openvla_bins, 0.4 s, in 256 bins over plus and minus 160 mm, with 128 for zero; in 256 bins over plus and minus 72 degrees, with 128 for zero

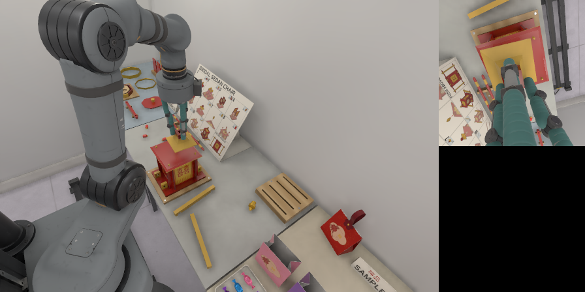R -129 -48 730, -5 72 70, -48 59 -65, 33. Base. Camera 1505, 5 -72 -70

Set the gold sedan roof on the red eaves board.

107 123 148 128 125 125 55 128 128 128
